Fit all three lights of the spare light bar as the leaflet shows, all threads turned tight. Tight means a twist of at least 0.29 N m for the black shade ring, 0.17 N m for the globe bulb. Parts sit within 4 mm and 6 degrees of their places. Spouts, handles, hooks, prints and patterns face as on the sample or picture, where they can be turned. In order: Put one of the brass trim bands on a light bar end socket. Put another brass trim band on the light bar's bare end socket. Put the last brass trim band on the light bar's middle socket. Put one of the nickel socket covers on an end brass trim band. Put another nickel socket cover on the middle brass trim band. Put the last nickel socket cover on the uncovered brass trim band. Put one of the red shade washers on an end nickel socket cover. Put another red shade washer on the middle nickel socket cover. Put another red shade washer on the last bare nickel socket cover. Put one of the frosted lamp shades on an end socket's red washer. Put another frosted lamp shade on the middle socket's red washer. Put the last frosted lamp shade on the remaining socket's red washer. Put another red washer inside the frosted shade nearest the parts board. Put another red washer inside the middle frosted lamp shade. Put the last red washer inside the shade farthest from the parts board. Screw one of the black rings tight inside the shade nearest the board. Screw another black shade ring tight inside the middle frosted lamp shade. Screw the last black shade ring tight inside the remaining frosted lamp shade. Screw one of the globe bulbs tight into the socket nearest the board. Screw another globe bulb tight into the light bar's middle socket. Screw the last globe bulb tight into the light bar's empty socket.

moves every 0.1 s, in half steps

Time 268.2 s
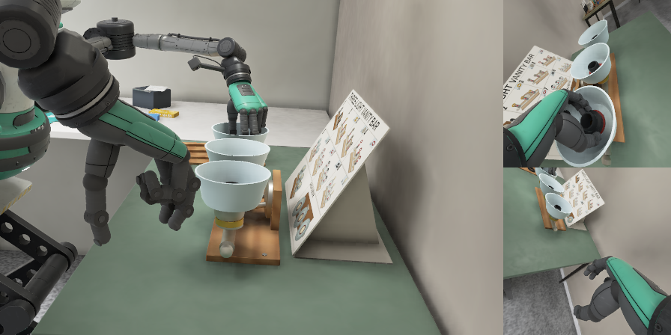C518 R477553373500600500576500565062t514508624i523585625m506585626r490540566l478539560e385538357 L502578553500600500460500592043t521483624i523425625m506426625r490460563l479461557e418530609

L498504496500560500500t493477494m500509497r500500497
L498504496500542500500t489477495m501508498r500500497l501499498
L496504496500522500500t487477494i501513497r500500497l500500498
Lt485476494l500500498
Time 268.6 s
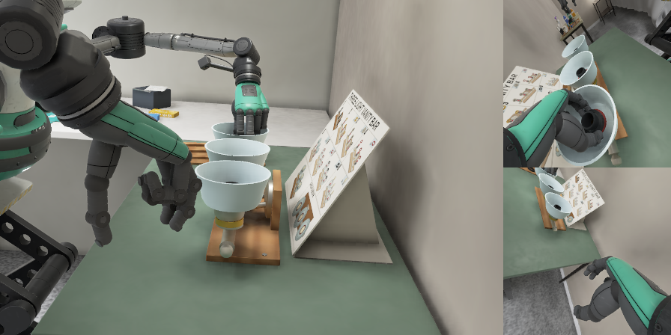C518 R477553373500600500576500565062t514508624i523585625m506585626r490540566l478539560e385538357 L502578553501600500486500599042t524483624i522424625m505428624r490460560l479460554e424529607

Lt485476494m502506498r500499497l500500498
Lt491481497i500511499m501505499r500499498
L494502496500504502500t495493500i500504500m501502500r500500501l501500500
L494502496500500502500t500501500i500499500m500499500l500500501
Lm500499500
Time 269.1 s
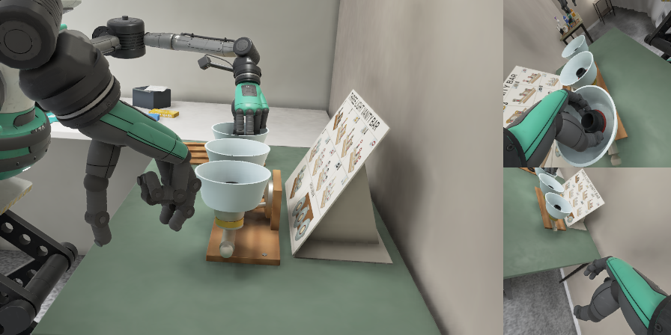C518 R477553373500600500576500565062t514508624i523585625m506585626r490540566l478539560e385538357 L502578553500600500485500599044t524485625i522424625m504428625r490460559l479460553e424529607

Lt500501500i500498500m500498500
Lt500501500i500498500m500497500
Lt499504500i500495500m501493500r500500501l500500501
Lt495503500i501496500m502491500r500500503l500500502
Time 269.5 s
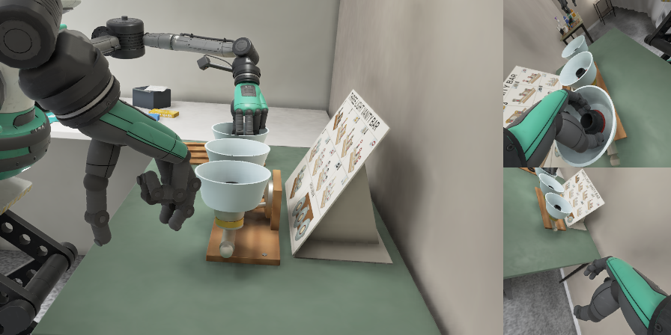C518 R477553373500600500576500565062t514508624i523585625m506585626r490540566l478539560e385538357 L502578553500600499486501599051t523488624i522419625m504424625r490460560l478460554e424529607

Lt494502500m502490500r500500504l500500503
Lt494500500m502491500r500500504l500500503
L500500496t496501500i501499500m502491500r500500503
L500480496502498500500t497507500i501493500m502485500l500500502
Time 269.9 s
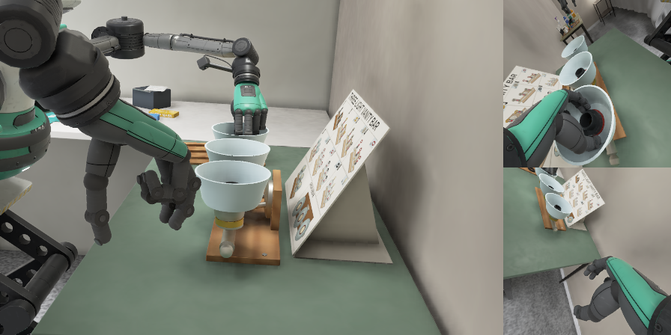C518 R477553374500600500576500565062t514508624i523585625m506585626r490540566l478539560e385538357 L501578553500600499486501599057t516489625i523417625m507417625r490460564l478460557e424529607

L500456496502494500500m501484499r500500502
L500424494502482500500m500486499l501501502
L500404496500468500500
L502390498500460500500m499495500e482470501
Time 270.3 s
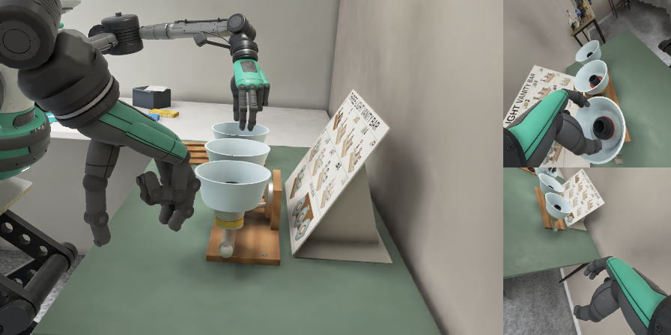C518 R477553373500600500576500565062t514508624i523585625m506585626r490540566l478539560e385538357 L502562552500600500470500595074t515495625i524411625m507402624r490460566l479461559e422527607

L500388500500460500500m499506501
L500386500502460500500m499508501
L500390500502458500500m500507500
L502390500500458500500
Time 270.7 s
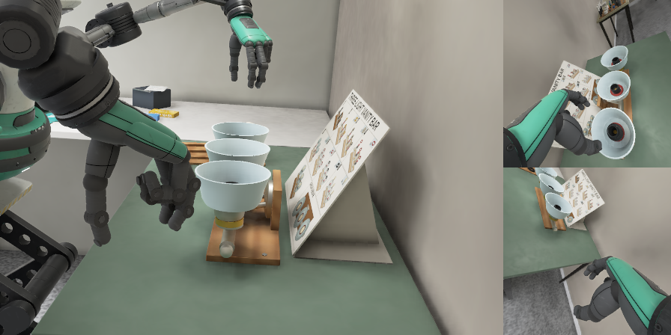C518 R477553373500600500576500565062t514508624i523585625m506585626r490540566l478539560e385539357 L502538553500600500443500582070t515496624i524411625m507410625r490460566l479461559e420521607

L502394506500458500500
L508432538500460500500e502490496
L513480578500458500500
L518520603500458502500
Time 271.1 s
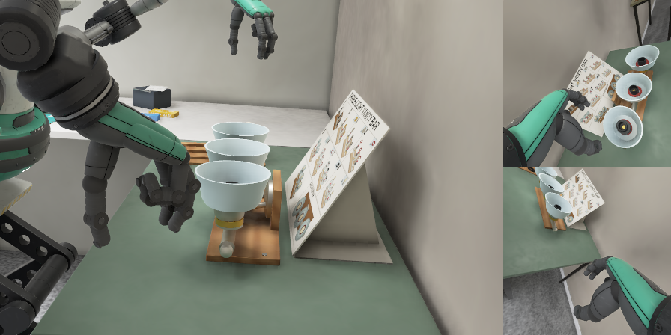C518 R477554373500600500576500565062t514508624i523585625m506585626r490540566l478539560e385539357 L503527563500600500421500562070t515496624i524411625m507410625r490460566l479461559e419519606

L518532609500458500500
L518538607502460500500
L518536605502460500500
L518536603502458500500
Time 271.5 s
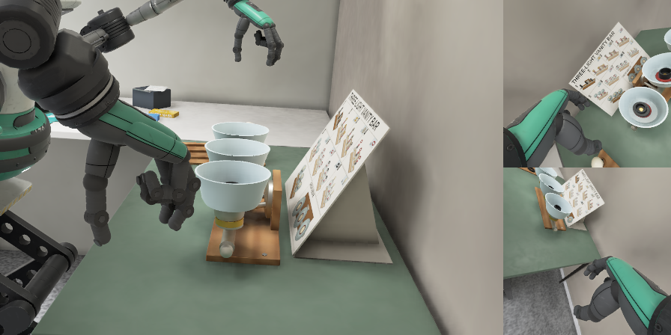C518 R477553373500600500576500565062t514508624i523585625m506585626r490540566l478539560e385539357 L507534585500600500407500536070t515496624i524411625m507410625r490460566l479461559e414525610

L520538605502458500500
L520538605502460500500
L516536605502460500500
L502536604502458500500
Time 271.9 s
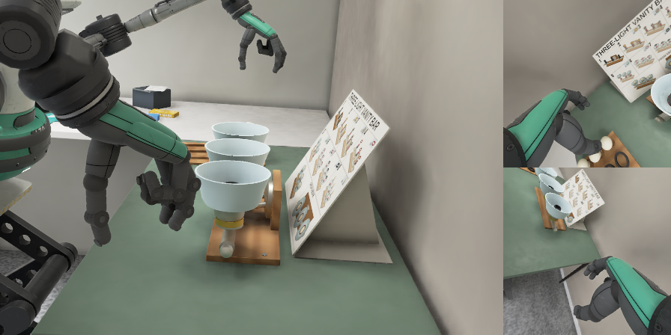C518 R477553373500600500576500565062t514508624i523585625m506585626r490540566l478539560e385539357 L511541607499600500400499507070t515496624i524411625m507410625r490460566l479461559e412529611

L486534601502458498500
L460530592502458498500
L437528583500460500500
L425528579500460500500
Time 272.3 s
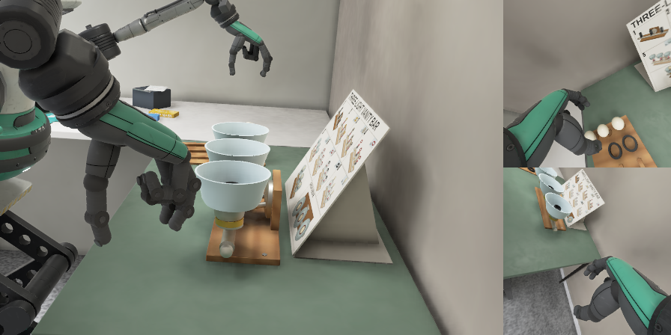C518 R477553373500600500576500565062t514508624i523585625m506585626r490540566l478539560e385539357 L502547626500600499403500477070t515496624i524411625m507410625r490460566l479461559e404536613

L427536575502458500500
L450562552502458500500
L475592525500460502500
L492612506500460502500e472534495
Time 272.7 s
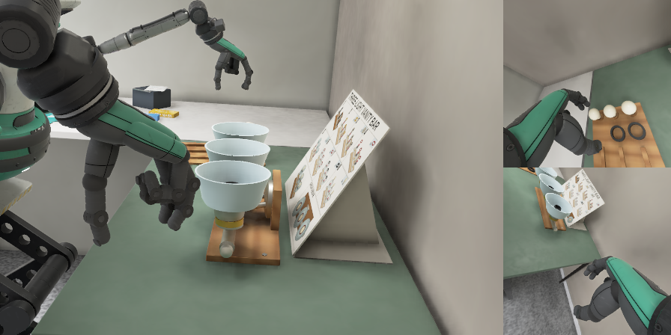C518 R477553373500600500576500565062t514508624i523585625m506585626r490540566l478539560e385539357 L493561635500600500414500449070t515496624i524411625m507410625r490460566l479461559e394544614

L498616500500458500500
L500614498500458500500
L498616500500460502500
L498604500500464500500
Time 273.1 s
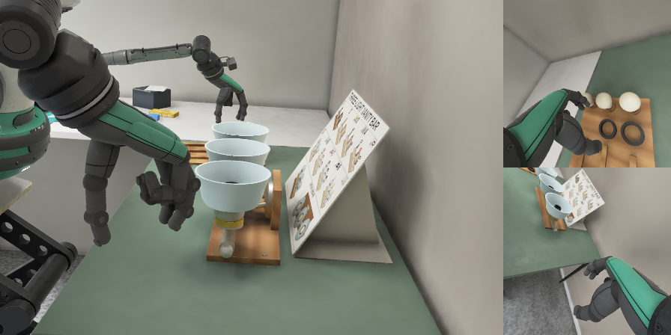C518 R477553373500600500576500565062t514508624i523585625m506585626r490540566l478539560e385538357 L493585635500600500432499426070t515496624i524411625m507410625r490460566l479461559e391547613

L500590500502468500500
L500564498500478500500
L500540498500490500500
L498522500
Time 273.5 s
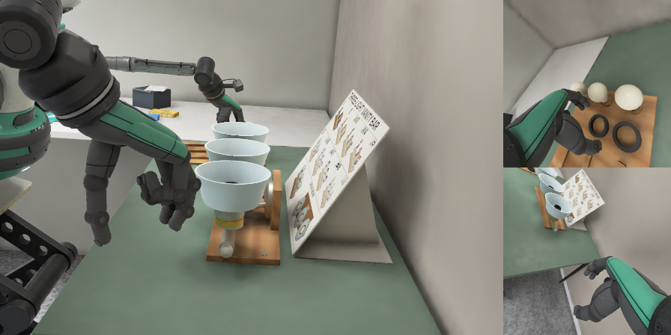C518 R477553373500600500576500565062t514508624i523585625m506585626r490540566l478539560e385538357 L493596635500600500442500418070t515496624i524411625m507410625r490460566l479461559e392546614

L498512500
hold
L500502500
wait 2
L500518500t500495500i500505500m500505500
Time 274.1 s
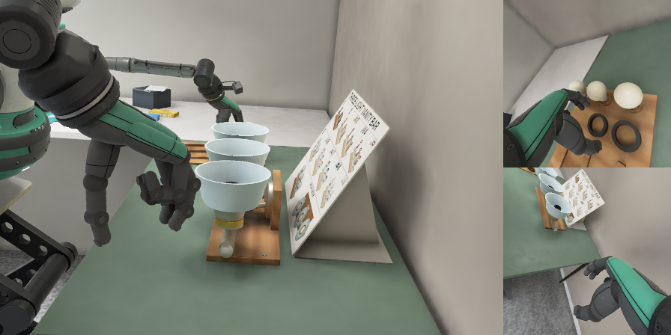C518 R477553373500600500576500565062t514508624i523585625m506585626r490540566l478539560e385538357 L492597635500600500442500418070t515496624i524411625m507410625r490460566l479461559e392546614

L500534500
L500540500500498500500i500505500m500505500
L500534500t500496500i500505500m500505500
L500520500t500496500i500505500m500505500
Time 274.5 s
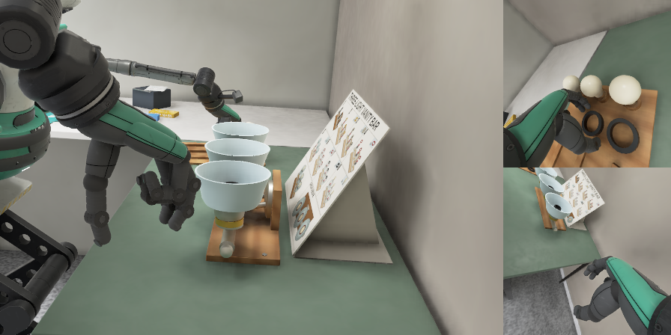C518 R477553373500600500576500565062t514508624i523585625m506585626r490540566l478539560e385538357 L493604635500600500443500418058t515490624i524418625m507417625r490460566l479461559e393546614

Lt500496500i500505500m500505500
Lt500496500i500505500m500505500
Lt500496500i500505500m500504500
Lt500496500i500505500m500504500
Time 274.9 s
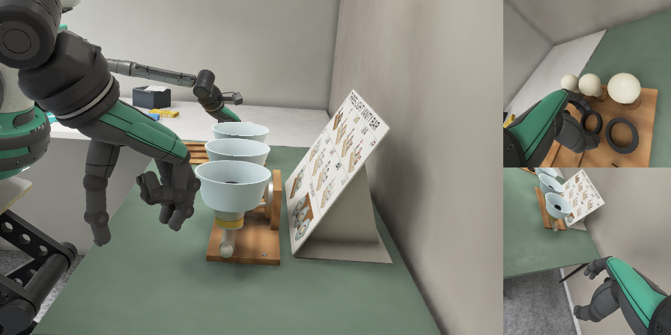C518 R477553373500600500576500565062t514508624i523585625m506585626r490540566l478539560e385538357 L493605635500600500443500418047t515486624i524424625m507423625r490460566l479461559e393546614

Lt500501500i500501500m500504500
Lt500499500m499500500
L500504500t500491499i499504499m500502499r500500499l500500499
Lt501481497i499508498m500506498r500500497l500500497
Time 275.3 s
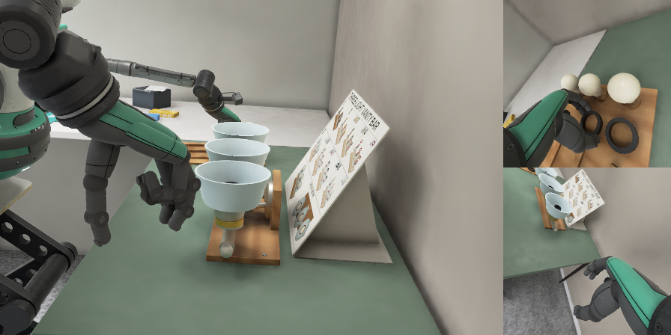C518 R477553373500600500576500565062t514508624i523585625m506585626r490540566l478539560e385538357 L493605635500600500443500418045t515485624i524425625m506425625r490460566l479461559e393546614

Lt502477496i499511498m500510498
L500498500r500500497l501500497
L500478500t502478496i499512498m499511498r500500497
L500454500500498500500l500499498
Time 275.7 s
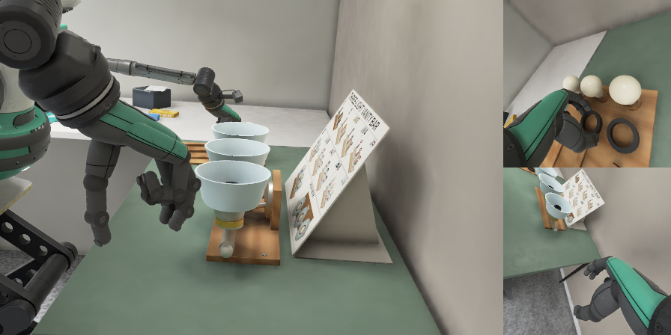C518 R477553373500600500576500565062t514508624i523585625m506585626r490540566l478539560e385538357 L493602635500600500443500418043t515484624i524426625m506425625r491460562l479461555e393546614

L500424500500492498500r500500497l500500498
L500402498500486500500
L502390494500484500500m500510497r499500497l500499498
L503390486500484500500
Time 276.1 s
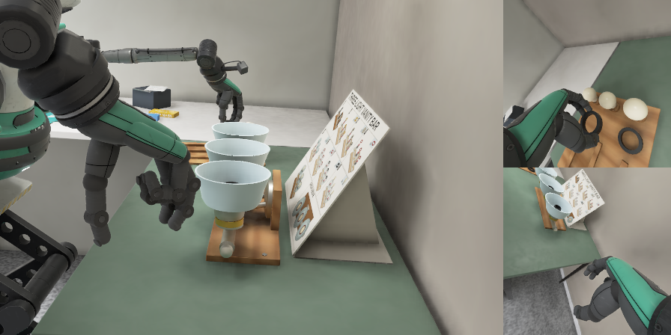C518 R477553373500600500576500565062t514508624i523585625m506585626r490540566l478539560e385538357 L493581634501600500451500413043t515484624i524426625m506425625r490460558l479460553e394544614

L505398468500484500500
L506410446500484502500r500499499l500499498
L505432422500482502500
L506456402500482502500
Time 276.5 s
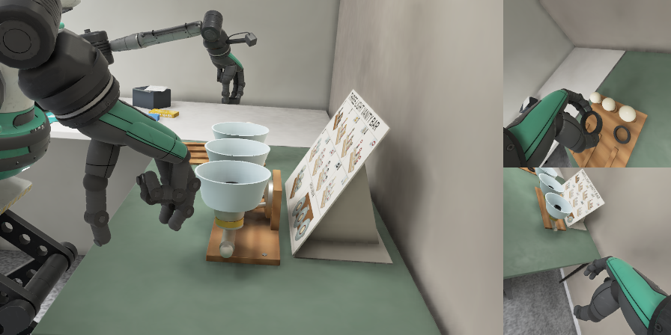C518 R477553373500600500576500565062t514508624i523585625m506585626r490540566l478539560e385538357 L493564622501600500462500407043t515484624i524426625m506425625r490459557l478458551e401539614

L508480390500484502500r500498499
L508496388500484502500
L507504386500484500500
Re502500502 L507504386500482500500e561460480
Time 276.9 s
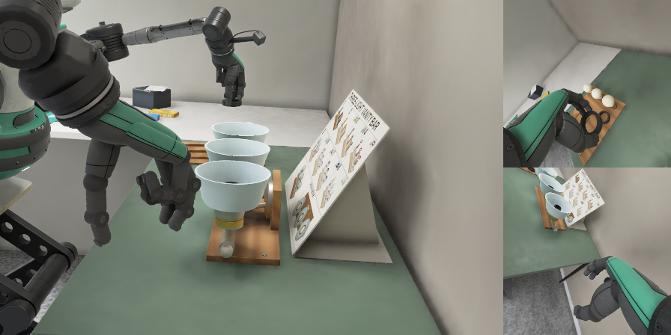C518 R477553373500600500576500565062t514508624i523585625m506585626r490540566l478539560e385538357 L495562599501600501473501404043t515484624i524426625m506425625r490458556l478458551e411534612

L507506386498482500500e567454473
L507502386498484500500e571456467
L507504384498484502500e574448457
L507504386500484502500e570436449
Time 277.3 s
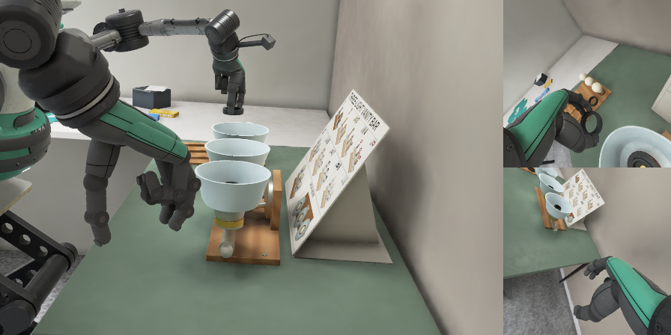C518 R477553373500600500576500565062t514508624i523585625m506585626r490540566l478539560e385539357 L496562575500600500485500401043t515484624i524426625m506425625r490458556l478458551e425525605

L506502388500484500500e568434439
L506504388498484500500e565440431
L507504386498484502500e563436419
L508502388498484502500e554430408
